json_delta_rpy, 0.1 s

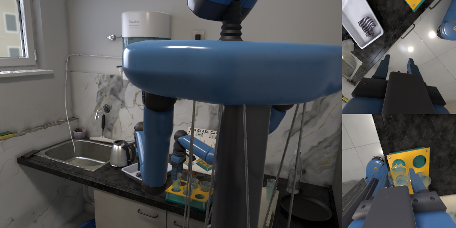R 525 71 146, 5 7 -100, 82 -57 1, 56. L 504 269 225, 29 4 -95, -96 4 -29, 50. Base. Camera -789 300 810, 96 -14 -23, -14 -99 2

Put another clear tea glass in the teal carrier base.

{"right": {"grip": 0.54}}
